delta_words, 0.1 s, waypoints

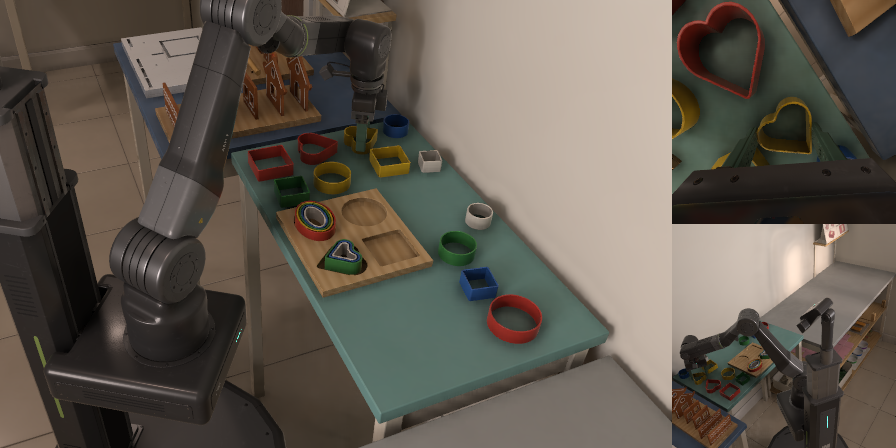R 94 851 1339, 0 100 0, 14 0 99, 68. Base. Camera 877, 3 64 77, 100 -4 0

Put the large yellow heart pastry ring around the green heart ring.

R left 2 up 38 near 12 ccw 5 close 10 B500501500
